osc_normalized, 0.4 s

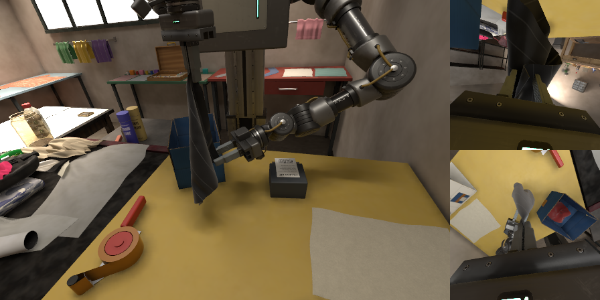R 497 -35 1253, 0 0 -100, -42 -91 0, 2. L 480 -14 1018, 49 -84 -24, 86 51 0, 34. Base. Camera 957 141 1366, -81 -22 -54, -20 98 -8

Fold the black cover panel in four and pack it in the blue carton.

[0.000, 0.000, 0.000, 0.000, 0.000, 0.000, 1.00, 0.000, 0.002, -0.001, 0.000, 0.000, 0.000, 0.99, 0.000, 0.000, 0.000]
